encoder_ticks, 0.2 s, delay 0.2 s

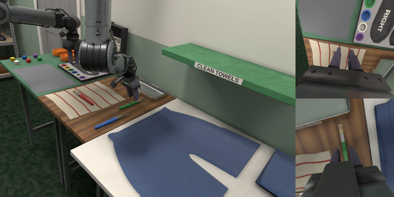R joints -14 16 -35 93 15 -56 28, 334 -148 877, 34 -2 -94, -4 -100 0, 33. L joints -33 2 7 119 -56 -84 -40, 209 229 970, 0 0 -100, 100 -2 0, 26. Torso joints 695. Base. Camera -375 -827 1426, 67 55 -49, 68 -72 12
1886,2232,1650,3106,2217,1410,2361,33,1675,2071,2126,3398,1405,1097,1596,26,695,0,0,2048

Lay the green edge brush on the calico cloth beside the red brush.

1901,2211,1641,3025,2219,1472,2368,29,1675,2071,2126,3398,1406,1097,1596,26,695,0,0,2048
